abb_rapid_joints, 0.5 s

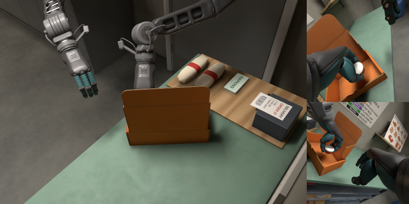R joints 17 30 -29 96 42 -46 -10, 585 -146 1008, 21 15 -97, 79 56 26, 40, tips 15 19 124, 21 74 125, 4 74 125, -12 74 121. L joints 41 16 -67 81 10 -71 67, 572 23 947, -1 0 -100, -100 -6 1, 30, tips 15 -23 124, 21 -68 125, 4 -68 125, -13 -62 122. Torso joints 544. Base. Camera 1167 187 1608, -66 -15 -74, -13 99 -8
T_ROB_R: MoveAbsJ [17.3,29.7,-28.5,96.5,42.3,-46.0,-10.1], vmax, fine, tool0;
T_ROB_R: g_MoveTo 39.5;
T_ROB_R: Set_thumb [15.2,19.4,124.0];
T_ROB_R: Set_index [21.0,74.2,125.0];
T_ROB_R: Set_middle [4.1,73.6,125.3];
T_ROB_R: Set_ring [-12.4,74.4,121.3];
T_ROB_L: MoveAbsJ [40.9,16.3,-67.2,81.4,10.2,-70.6,66.6], vmax, fine, tool0;
T_ROB_L: g_MoveTo 30.4;
T_ROB_L: Set_thumb [15.0,-22.5,124.0];
T_ROB_L: Set_index [21.4,-68.2,125.2];
T_ROB_L: Set_middle [4.1,-67.6,125.2];
T_ROB_L: Set_ring [-12.5,-62.4,121.7];
Set_torso [543.9];
Set_base [0.0,0.0,0.0];

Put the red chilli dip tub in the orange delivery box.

T_ROB_R: MoveAbsJ [17.3,29.7,-28.5,96.5,42.4,-45.9,-10.2], vmax, fine, tool0;
T_ROB_R: g_MoveTo 39.7;
T_ROB_R: Set_thumb [15.1,19.7,124.0];
T_ROB_R: Set_index [21.5,74.2,125.8];
T_ROB_R: Set_middle [4.1,73.8,125.3];
T_ROB_R: Set_ring [-12.4,75.1,121.4];
T_ROB_L: MoveAbsJ [42.7,9.8,-66.1,67.6,15.8,-65.6,61.1], vmax, fine, tool0;
T_ROB_L: g_MoveTo 15.7;
T_ROB_L: Set_thumb [15.3,-35.0,121.3];
T_ROB_L: Set_index [21.0,-61.0,123.4];
T_ROB_L: Set_middle [4.4,-62.6,123.6];
T_ROB_L: Set_ring [-12.5,-62.1,121.7];
Set_base [0.1,0.1,0.0];
